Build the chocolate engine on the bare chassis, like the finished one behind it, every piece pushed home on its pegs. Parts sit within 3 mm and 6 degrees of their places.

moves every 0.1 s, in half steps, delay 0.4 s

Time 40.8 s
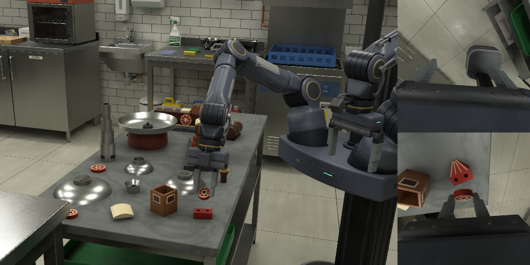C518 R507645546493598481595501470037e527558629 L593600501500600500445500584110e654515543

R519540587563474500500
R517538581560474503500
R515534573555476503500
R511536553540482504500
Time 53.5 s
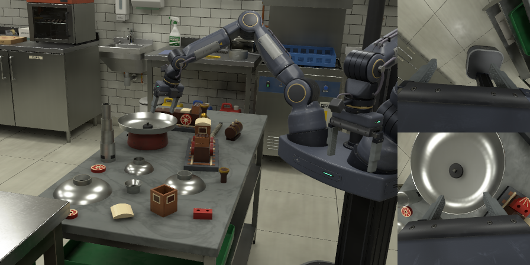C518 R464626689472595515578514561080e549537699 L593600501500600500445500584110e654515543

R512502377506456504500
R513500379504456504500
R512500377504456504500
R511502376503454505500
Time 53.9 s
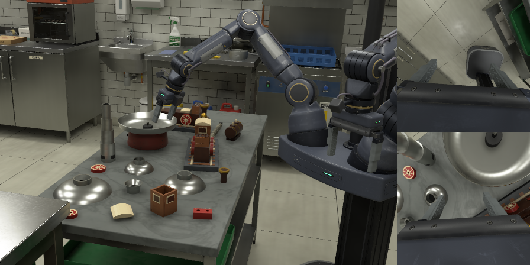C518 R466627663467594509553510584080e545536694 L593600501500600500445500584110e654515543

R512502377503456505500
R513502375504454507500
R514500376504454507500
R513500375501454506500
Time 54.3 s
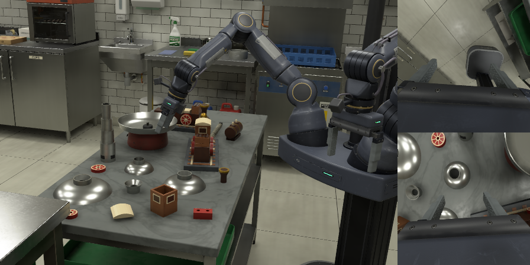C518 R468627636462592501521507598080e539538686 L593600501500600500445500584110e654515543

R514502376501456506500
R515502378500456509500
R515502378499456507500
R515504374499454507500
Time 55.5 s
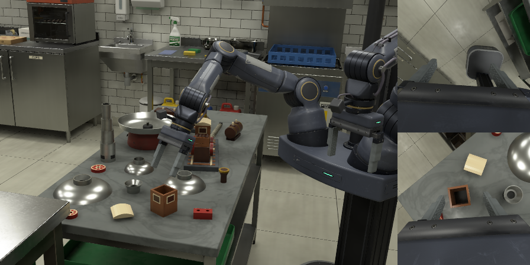C518 R476636557465587465430500571080e519562649 L593600501500600500445500584110e654515543

hold
hold
hold
R500498504
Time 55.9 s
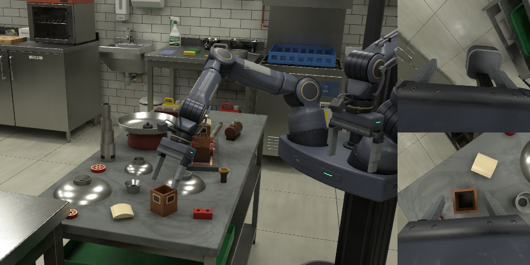C518 R476642554466587464427500568080e518566646 L593600501500600500445500584110e654515543

hold
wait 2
R503518501
R504538503
R502546504
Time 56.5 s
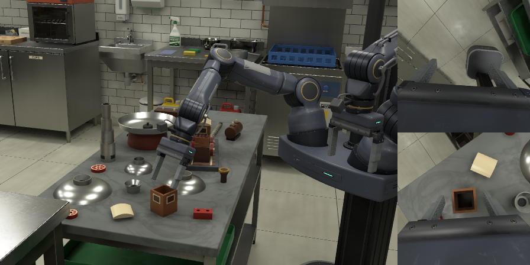C518 R476642554466587464427500568080e518566647 L593600501500600500445500584110e654515543

R501542502499500498460
R501524502498500501460
R501510502500500500460
R503500501500500500460
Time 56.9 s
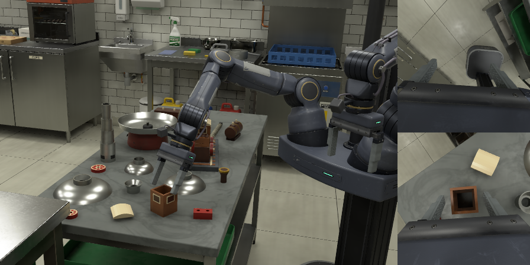C518 R476647554466587464427500568080e518568646 L593600501500600500445500584110e654515543

R503498501500500500460
R501498502500500500490
R501498502500500500490
R501498502500500500490
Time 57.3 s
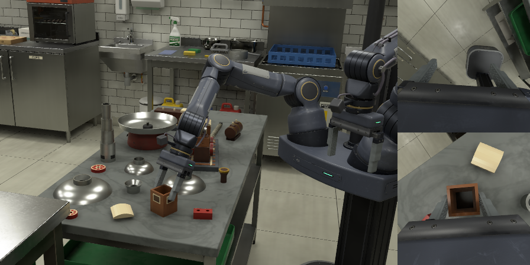C518 R476652554466587463427500568057e517571646 L593600501500600500445500584110e654515543

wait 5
R502478504
R500458513498500501500
R495444543495496503500
R489440575490494503500
R488438596487496505500
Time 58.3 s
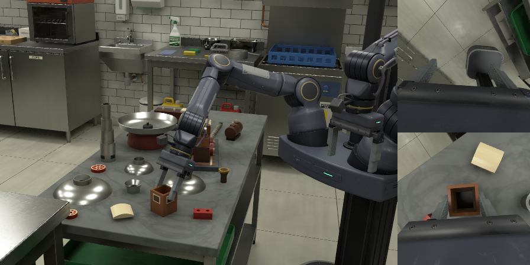C518 R476652554466587464427500568056e517572645 L593600501500600500445500584110e654515543

R491444606487498505500
R496452616491506505500
R502462623494514505500
R509472619495520507500
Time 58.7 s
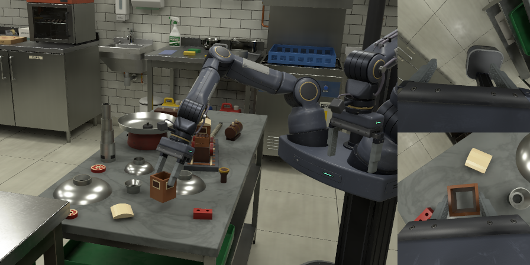C518 R475642563466585460425502567056e518564657 L593600501500600500445500584110e654515543

R511476622496524506500
R513478623498526505500e567442558
R513480623498526505500
R514482625498526505500
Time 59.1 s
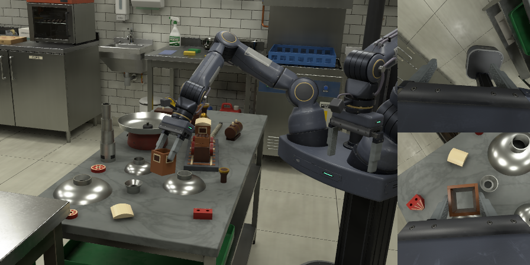C518 R474632587461580455428504570056e526553680 L593600501500600500445500584110e654515543

R514480625498526505500
R514480625498526505500
R514480625499528507500
R513480623499528507500e572466513
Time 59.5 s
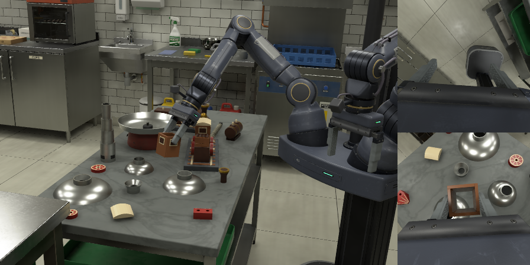C518 R476627614449577462443503582056e541539692 L593600501500600500445500584110e654515543

R514480625499526507500e570474514
R514480630499526507500e566476511
R514480630501528506500e562480507
R515480627501528506500e555486508
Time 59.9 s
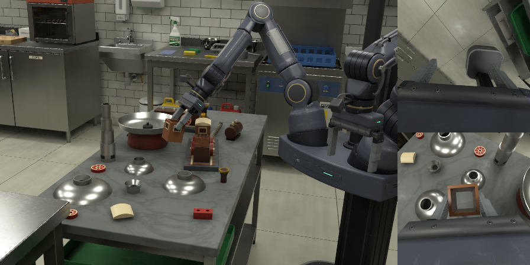C518 R479623642439574472460502592056e559528697 L593600501500600500445500584110e654515543

R515482618501526506500e547492510
R510486587500518504500e532496511
R507492546499510503500
R504494525501506502500
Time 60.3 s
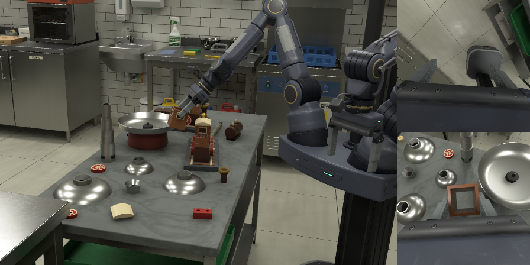C518 R482619669431571485479500598056e574522699 L593600501500600500445500584110e654515543

R504494521501504502500
R504494521501504502500
R505496522501504502500
R504496521501504502500
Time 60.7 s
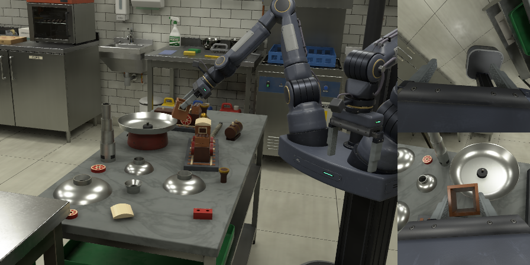C518 R484617687427569494492500600056e581521701 L593600501500600500445500584110e654515543

R504496521500506500500
R505494520498506501500
R505494520499504503500
R504496521501504502500
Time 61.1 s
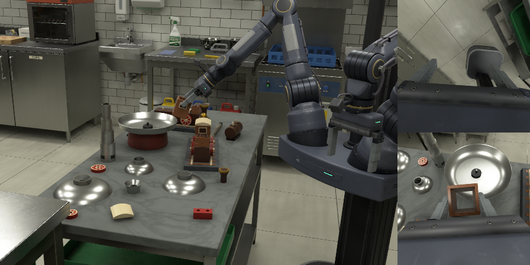C518 R484616691427568497495499600056e583521701 L593600501500600500445500584110e654515543

R502496521501504502500e500496491
R504496521501504502500e498492483
R506496521501504502500e498490483
R505494520500504500500e496490484
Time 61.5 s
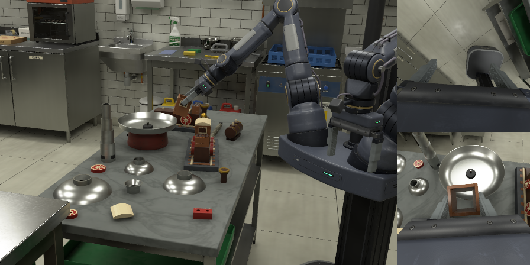C518 R485615696426567499499500600056e584521702 L593600501500600500445500584110e654515543

R505494520500504500500e496492484
R503494519499504503500e497494486
R503496519499506503500e496496488
R505494518e497496490
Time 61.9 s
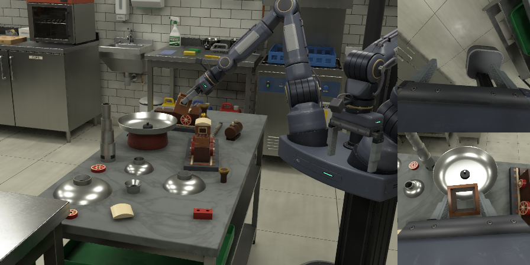C518 R485615700425567502501499600056e584520700 L593600501500600500445500584110e654515543

R506494521500504500500e499494489
R506496521500504500500e498496492
R505496518501504502500
R505494518501504502500
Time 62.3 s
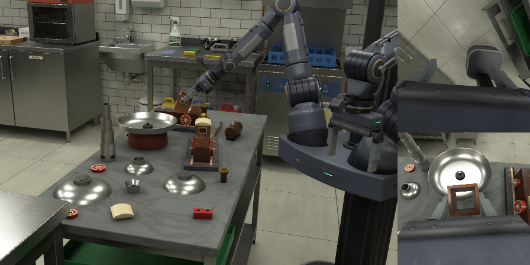C518 R485614704425566504505499600056e583519697 L593600501500600500445500584110e654515543

R505494520501504502500
R505496522501504502500
R506494529501506502500
R509488567499514503500
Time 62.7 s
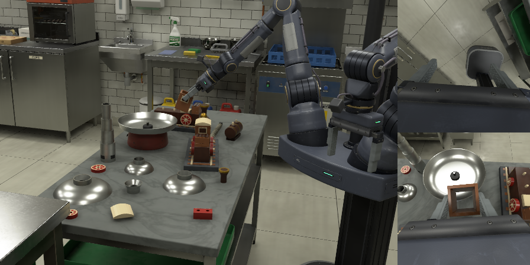C518 R486613709425566506508499600056e583518695 L593600501500600500445500584110e654515543

R514484603500520504500e494500496
R511492606500520500500e492508511
R505498589500514496500e488512517
R501502582498510492500e479512515
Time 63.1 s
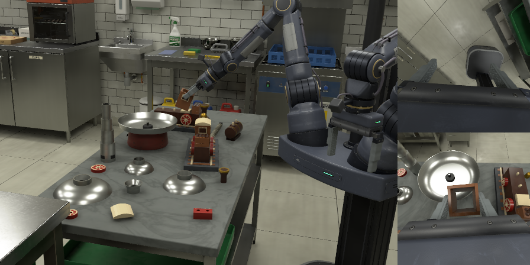C518 R487613714425565510511499599056e583518695 L593600501500600500445500584110e654515543

R497510573496506488500e466514513
R492518564496502484500
R493524562495502482500
R493528566495500480500
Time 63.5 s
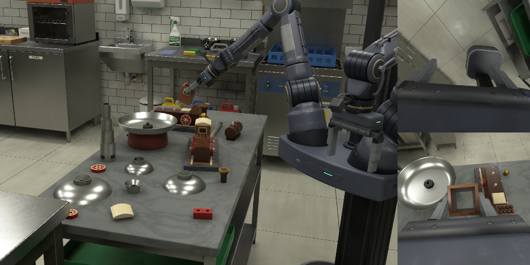C518 R488612734427565519524499597056e582519697 L593600501500600500445500584110e654515543

R489538580491498473500
R489548584491498469500e417562531
R500546558495498478500e434550516
R509534527498498487500e463530507
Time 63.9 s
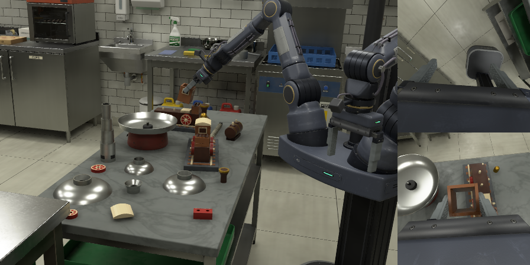C518 R486615749435573518526499597056e574523701 L593600501500600500445500584110e654515543

R513516512e487512505
hold
hold
hold
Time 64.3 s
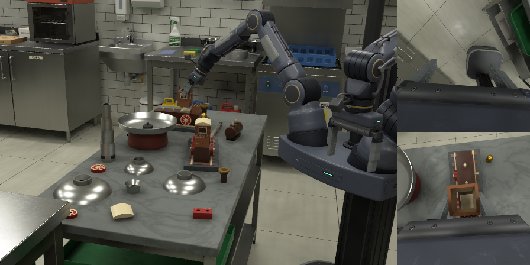C518 R484625764450586512523500597056e559535707 L593600501500600500445500584110e654515543

hold
hold
R504496498
hold
hold
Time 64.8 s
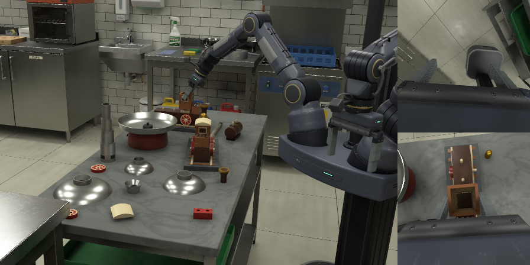C518 R485628765452587512523500597056e557536708 L593600501500600500445500584110e654515543

hold
R504502498
R503506496
R504510498e491504496
R504512498e487506496
R503514496e490506498
R504518498e489508501
R504524498e487512502
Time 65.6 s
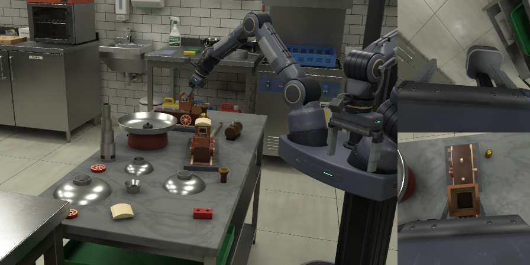C518 R486629765452587512523500597056e557536708 L593600501500600500445500584110e654515543

R502528499e486514503
R502526499
hold
hold
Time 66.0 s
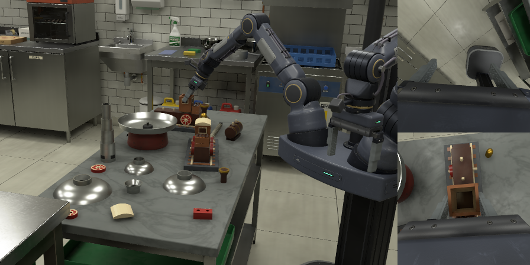C518 R486631765451586512523500597056e555537707 L593600501500600500445500584110e654515543

R504508498
R504496498
R504494498
hold
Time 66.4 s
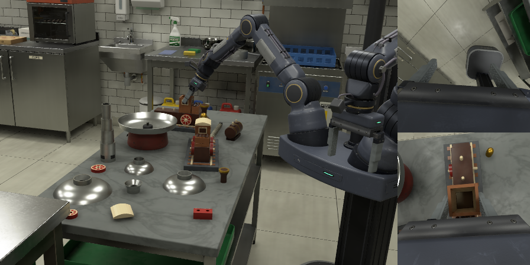C518 R485632765451586512523500597056e554538707 L593600501500600500445500584110e654515543

hold
R504496500500500500514
hold
hold
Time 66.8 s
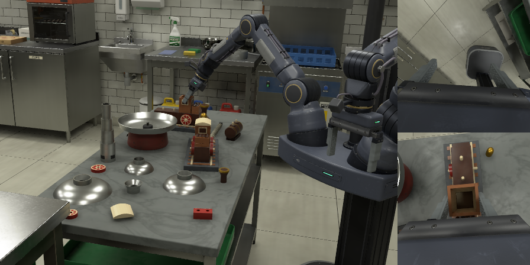C518 R485632765451587512523500597056e554538706 L593600501500600500445500584110e654515543

hold
hold
hold
hold
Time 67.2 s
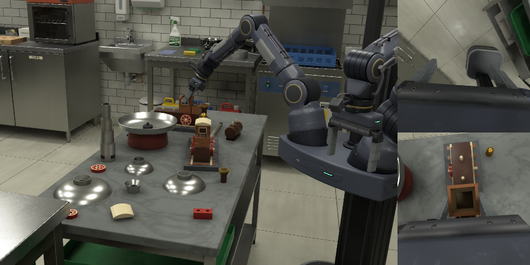C518 R485632765451587512523500597058e554538706 L593599501500600500445500584110e654515543

hold
R502480499
R504462498500502500500
R515456495500508500500
R530464489501516502504
R555484481500530504500
